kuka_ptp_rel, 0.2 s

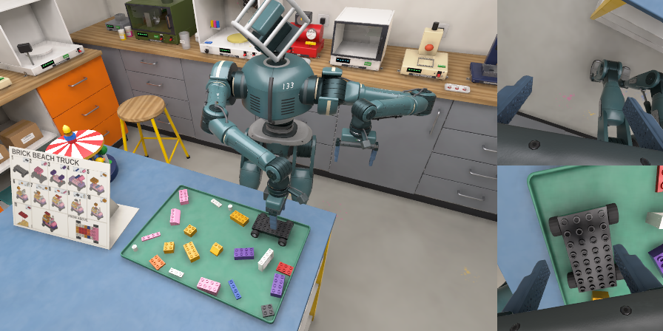R joints 95 -11 -104 52 -77 81 -21, 510 100 80, 0 0 -100, 99 -13 0, 78. L joints 134 96 -120 144 -81 102 -130, 249 328 148, 0 1 -100, 0 -100 -1, 110. Torso joints 382. Base. Camera 1190 219 906, -72 -22 -66, -25 97 -5

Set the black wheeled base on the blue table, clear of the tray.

R: PTP_REL {A1 -0.20, A2 1.60, A3 -0.16, A4 0.40, A5 -0.17, A6 -0.20, A7 -0.95}
L: PTP_REL {A1 0.01, A2 -0.11, A3 0.00, A4 0.01, A5 0.05, A6 -0.03, A7 0.10}
